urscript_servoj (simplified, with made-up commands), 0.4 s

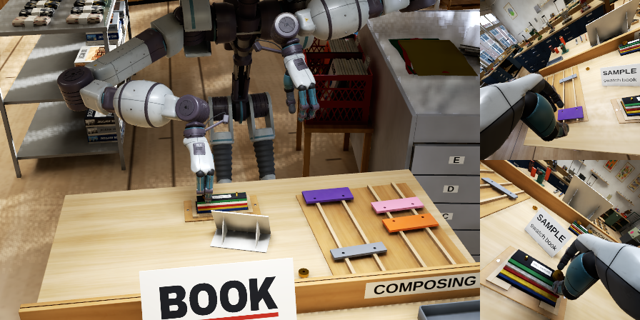R joints 86 59 -71 118 -136 75 -117, 697 -238 74, 0 0 -100, 100 -5 0, 16, tips 20 33 153, 25 83 154, 9 55 87. L joints 139 38 -105 128 72 -90 109, 600 63 269, 0 -1 -100, -94 -34 0, 38, tips 21 -29 153, 30 -87 155, 6 -87 155. Torso joints 486. Base. Camera 2136 -361 1022, -85 14 -50, 17 99 -2
right: servoj([1.4970, 1.0295, -1.2349, 2.0679, -2.3747, 1.3052, -2.0335])
right: rq_move(221)
right: set_thumb([0.020, 0.033, 0.153])
right: set_index([0.025, 0.083, 0.154])
right: set_middle([0.009, 0.055, 0.087])
left: servoj([2.4217, 0.6584, -1.8274, 2.2365, 1.2625, -1.5772, 1.9081])
left: rq_move(173)
left: set_thumb([0.021, -0.029, 0.153])
left: set_index([0.030, -0.087, 0.155])
left: set_middle([0.006, -0.087, 0.155])
set_torso([0.486])
set_base([0.000, 0.000, 0.0000])

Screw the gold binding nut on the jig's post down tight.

right: servoj([1.4973, 1.0292, -1.2350, 2.0676, -2.3748, 1.3064, -2.0328])
right: rq_move(255)
right: set_thumb([0.004, 0.046, 0.153])
right: set_index([0.040, 0.071, 0.154])
left: rq_move(172)
left: set_index([0.030, -0.088, 0.155])
set_base([0.000, 0.000, -0.0002])
